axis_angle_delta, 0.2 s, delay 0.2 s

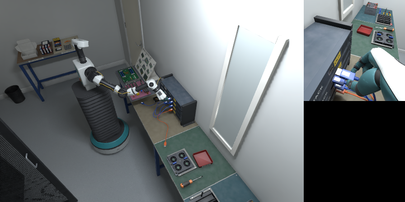R 530 -707 244, 50 -6 -86, -15 -99 -1, 8, tips 15 31 124, 16 62 125, 6 45 62, -10 43 56, -22 42 51. Base. Camera -230 -1826 1564, 33 63 -70, 85 -52 -6

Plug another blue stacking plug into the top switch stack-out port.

position: 0.2 -0.1 0.0; rotation: -0.11 0.94 0.33 0.8; gripper: 0.0; thumb: 0.0 1.1 -0.3; index: 0.1 -1.0 -0.3; middle: 0.0 0.0 0.0; ring: 0.0 0.0 0.0; little: 0.1 -0.1 0.1
